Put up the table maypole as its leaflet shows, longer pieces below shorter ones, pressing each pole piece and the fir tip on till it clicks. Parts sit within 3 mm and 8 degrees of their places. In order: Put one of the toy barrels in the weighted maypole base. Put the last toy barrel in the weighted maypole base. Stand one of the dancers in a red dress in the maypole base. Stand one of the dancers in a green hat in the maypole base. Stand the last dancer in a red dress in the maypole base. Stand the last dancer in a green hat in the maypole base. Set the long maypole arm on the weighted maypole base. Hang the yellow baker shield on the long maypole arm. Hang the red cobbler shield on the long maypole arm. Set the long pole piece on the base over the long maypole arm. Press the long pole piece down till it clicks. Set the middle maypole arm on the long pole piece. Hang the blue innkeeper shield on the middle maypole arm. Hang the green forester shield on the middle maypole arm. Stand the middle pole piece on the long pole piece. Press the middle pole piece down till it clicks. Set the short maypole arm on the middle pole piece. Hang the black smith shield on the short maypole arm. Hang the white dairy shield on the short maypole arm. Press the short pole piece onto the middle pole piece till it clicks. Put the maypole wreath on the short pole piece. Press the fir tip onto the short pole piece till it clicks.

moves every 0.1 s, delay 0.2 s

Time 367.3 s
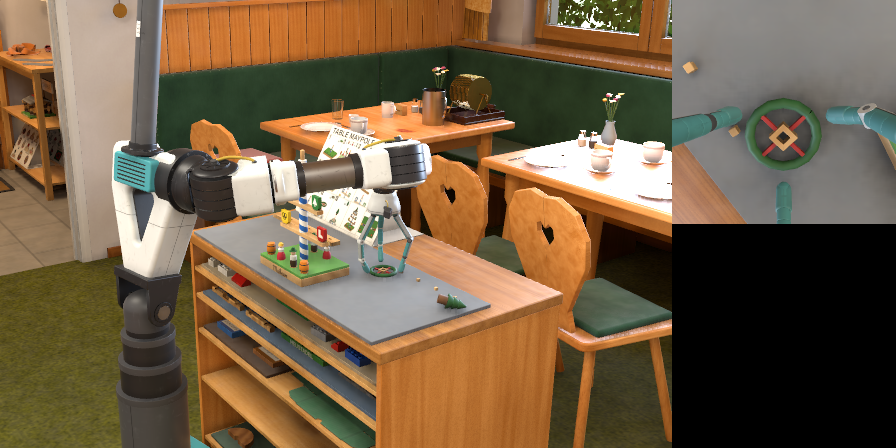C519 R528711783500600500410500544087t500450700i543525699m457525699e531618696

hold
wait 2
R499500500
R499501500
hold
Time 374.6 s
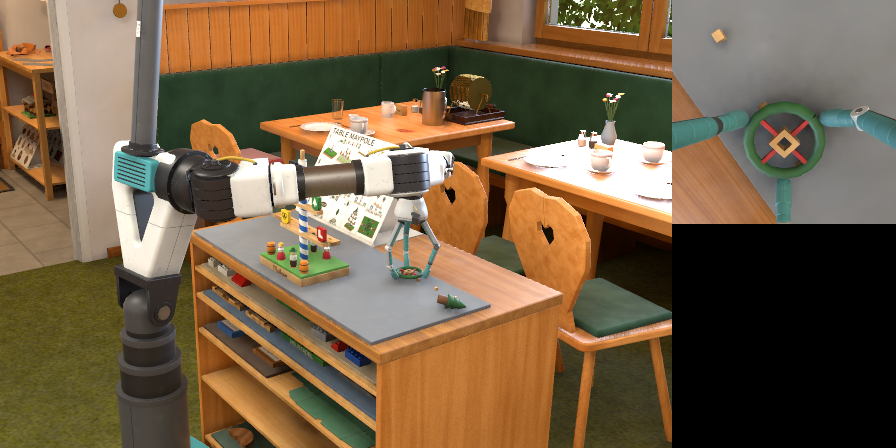C519 R545712776500600500410500543073t500458699i538521700m462522699e532620689

Rt500508499i489494498m510494499
Rt500509499i488493498m511494498
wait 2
R498487500500501500500
R498473500
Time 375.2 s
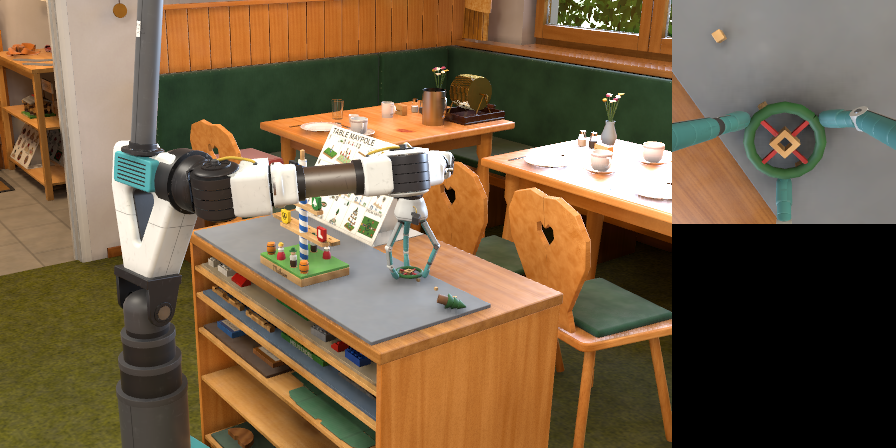C519 R545712776500600500410500543071t500459699i537521699m463521699e532620689

R497453501500502500500e498478497
R495438501500503500500e497472496
R491426502500504500500
R487421502500504500500
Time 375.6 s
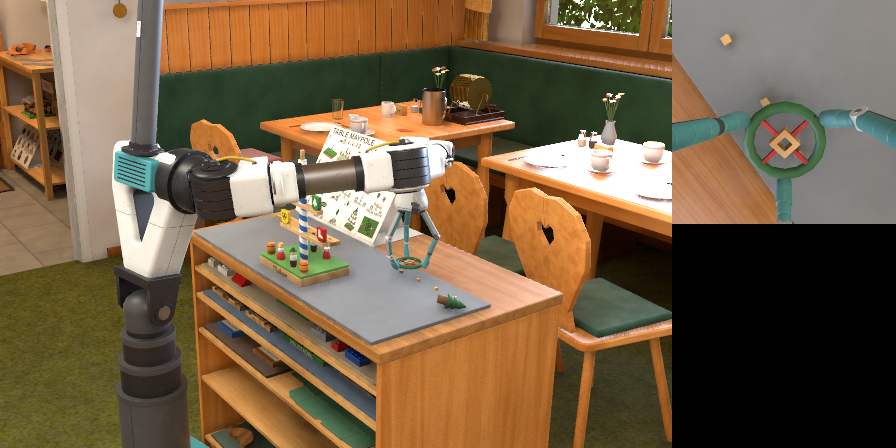C519 R545700776500600500411500545071t500459699i537521699m463521699e532614688

R482418503500504500500
R477418504500505500500
R471420506499505500500
R466422507499505500500
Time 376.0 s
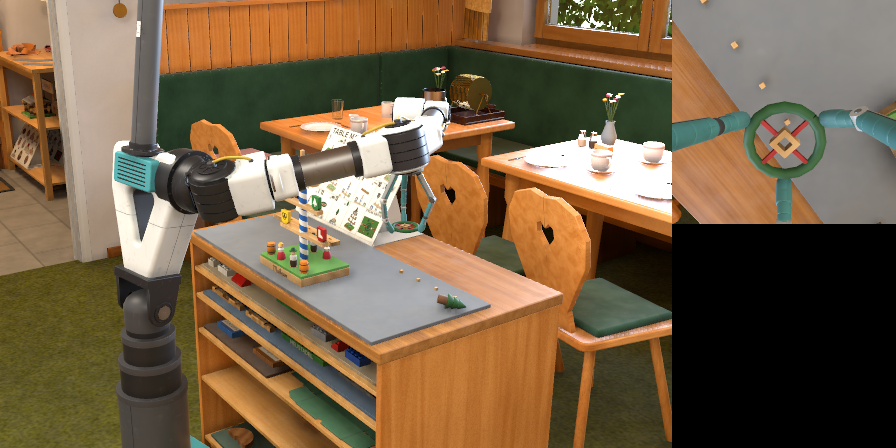C519 R540674777500600501413500549071t500459699i537521699m464521699e530604688

R460425508499504500500e486464513
R455429509500504500500
R448434511500504500500
R442440512500504500500
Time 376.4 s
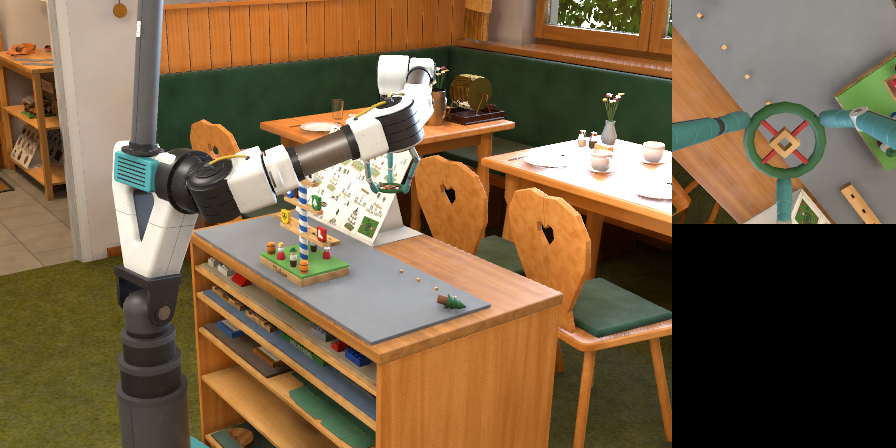C519 R529649779500600500416500554071t500459699i537521699m464521699e526592691

R435447514500504500500
R430454515500504500500
R426463515500505500500
R423472516500505500500
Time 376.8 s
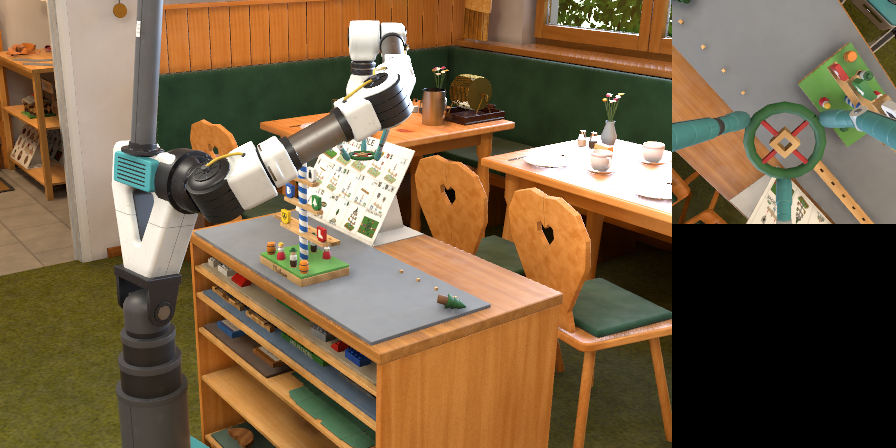C519 R509631784500600500418500558071t500459699i537521699m464521699e519582698

R424485516500504501500
R429496515500504501500
R446509511e488494519
R464515507500502500500
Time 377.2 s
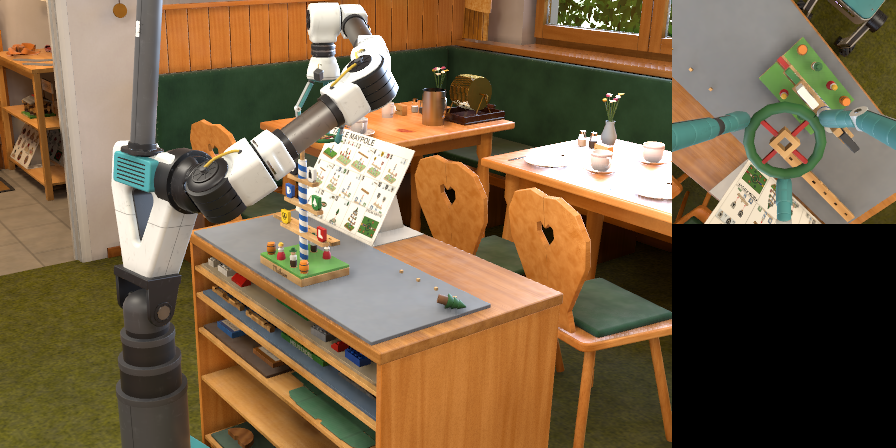C519 R485625789501600500421500562071t500459699i537521699m464521699e512575707

R482514503i488495498m510493498
R492508501
R497503500500500501500
hold
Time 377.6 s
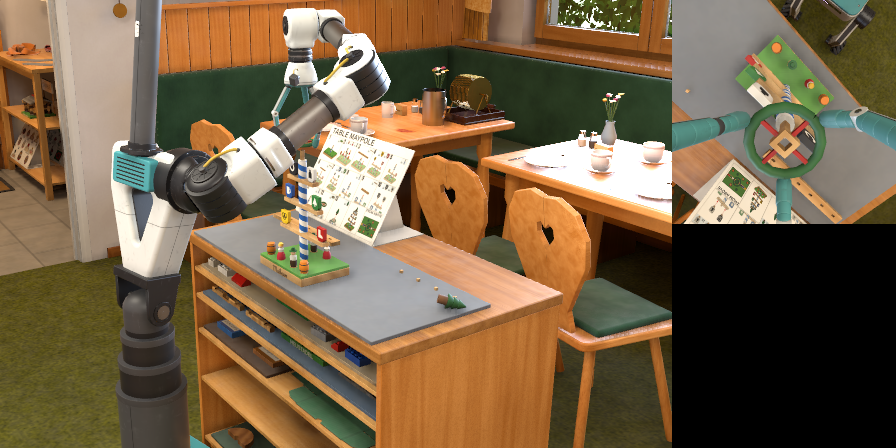C519 R476629791501600500423500563071t500459699i536522699m463521699e510575710

Ri490493498
hold
R499500500
R499502499500501500500
R499504499
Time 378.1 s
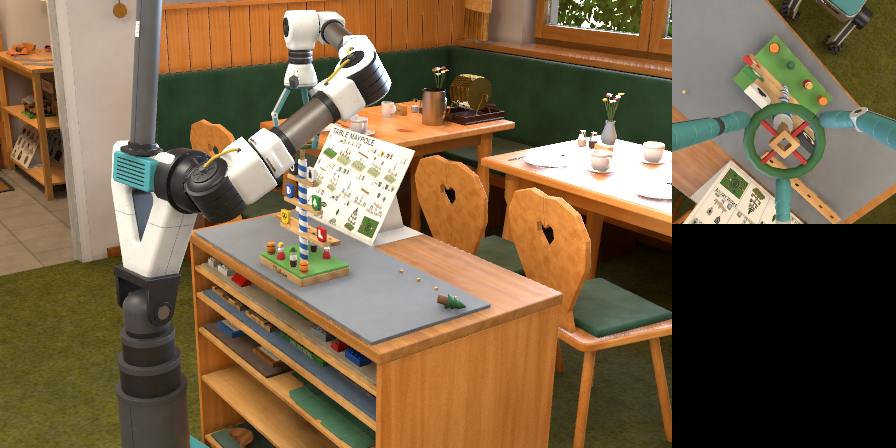C519 R476630791500600500422500563070t500459699i536521699m463520699e511575710

R499505499
R499505500i490494499m511495499
R499506500
R498506500
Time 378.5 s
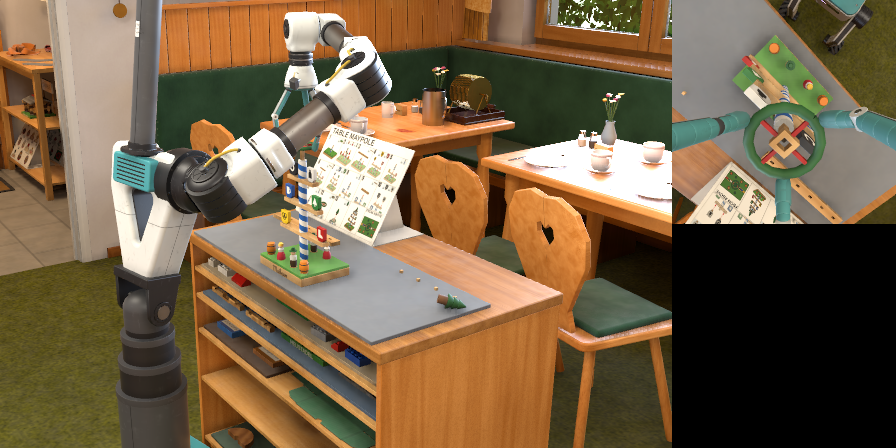C519 R476631790500600500423500564070t500459699i536521699m463520699e511576710

R498506500
R498506500
R498506500
R499506500
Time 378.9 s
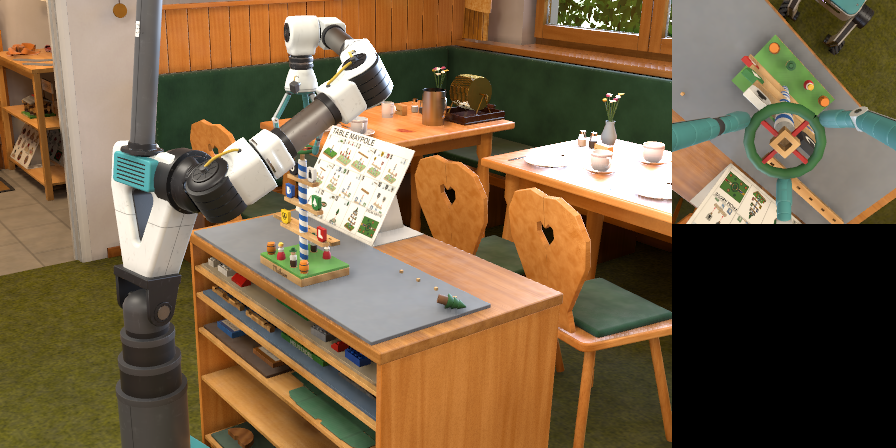C519 R476633791500600500423500564071t500459699i537521700m463521699e512577710

R499506500
R498506500
R498506500
R498506500
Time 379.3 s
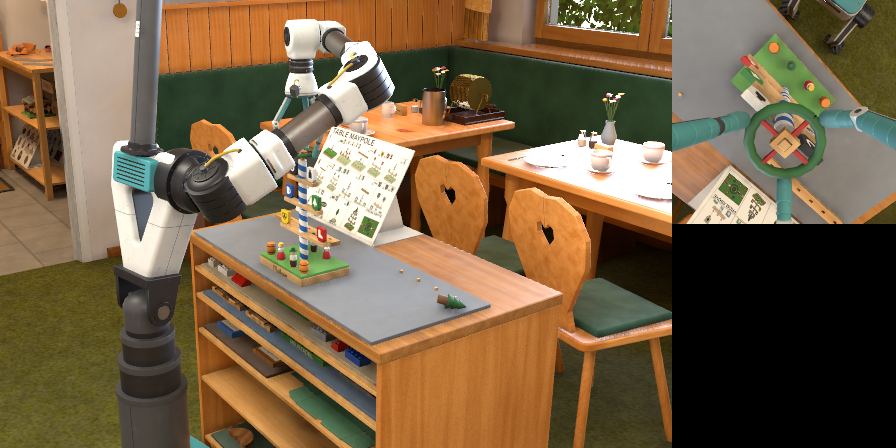C519 R476636791500600500423500564071t500459699i537521700m463521699e512578710

R498506500
R498505500
hold
hold
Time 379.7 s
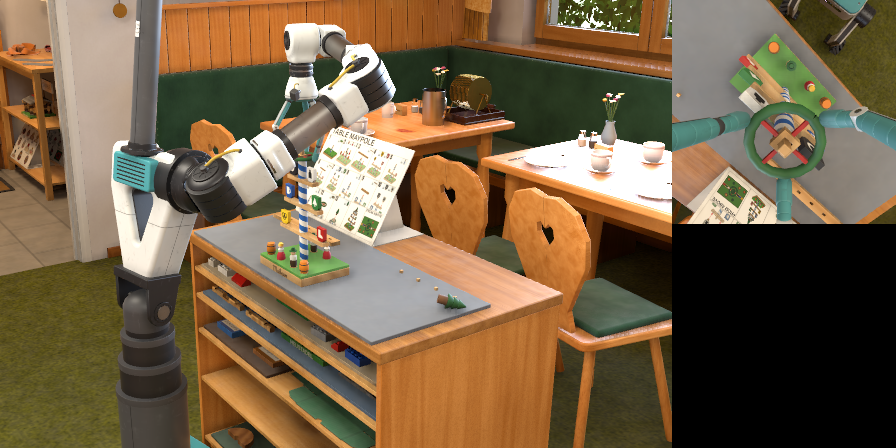C519 R476638791500600500423500564071t500459699i537521700m463521699e513578710

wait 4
R499500500
hold
hold
Rt500504499i494497499m506496499
Rt500501500i499500500m501500500
Rt500499500i501500500m499500500
Rt500498500i501501500m499501500
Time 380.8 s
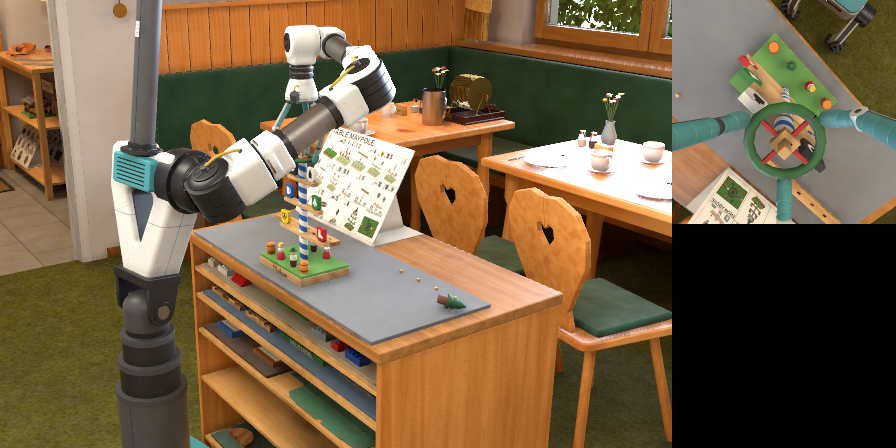C519 R476639791500600500423500564073t500458699i538522700m462522699e513579710

R498499500t500498500i502501500m498501500
Rt500497500i502501500m498501500
Rt500495500i504502500m496502500
Rt500495500
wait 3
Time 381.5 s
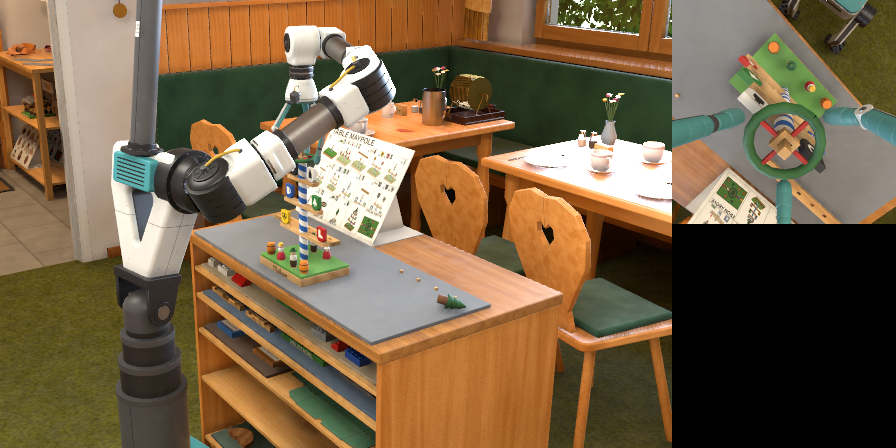C519 R476639791500600500423500564084t500452699i542524700m458524699e513579710

hold
R498494500
R498484500
R500472498499499500500
R505461495500496500500
R516466488500490500500
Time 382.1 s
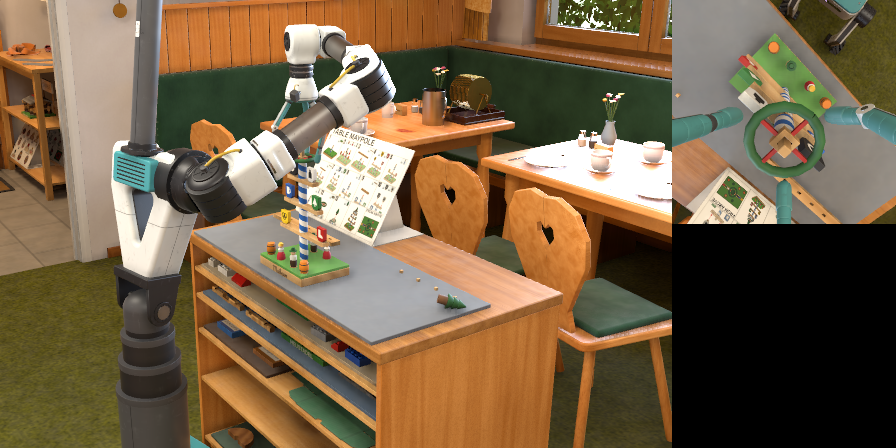C519 R476636791500600500423500564084t500451699i542524700m458524699e512577710

R533488476500480502500
R547512466501471503500
R556529460501466504500
R558537459502464504500
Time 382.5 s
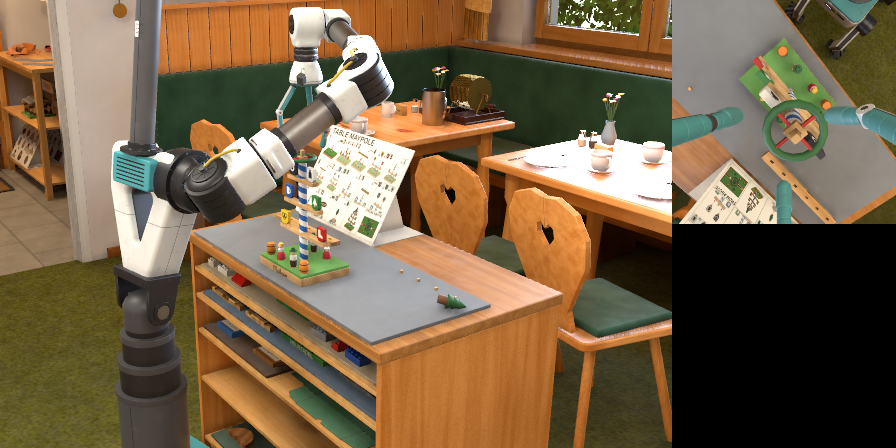C519 R483628786499600500415499552084t500451699i542524700m458524699e516579703

R557540459502464503500e529542449
R555541460502464503500e523539450
R555542460503464503500e519540450
R555543460503464503500e515539451
